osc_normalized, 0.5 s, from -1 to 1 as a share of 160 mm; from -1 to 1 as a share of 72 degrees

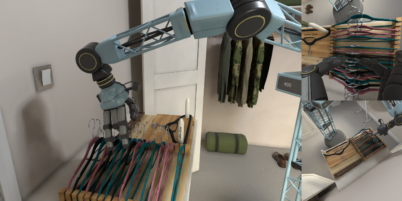R 839 -77 221, -42 -5 -90, 47 84 -27, 47, tips 0 -36 159, 30 122 159, 0 34 163, -30 122 159. Base. Camera 948 653 541, -23 -93 -30, -97 25 -1

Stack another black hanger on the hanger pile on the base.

[0.031, -0.017, -0.062, 0.000, 0.000, 0.000, 0.47, 0.000, 0.012, -0.005, 0.000, 0.018, -0.009, 0.000, -0.009, -0.009, 0.000, 0.022, -0.014, 0.000, 0.000, 0.000]
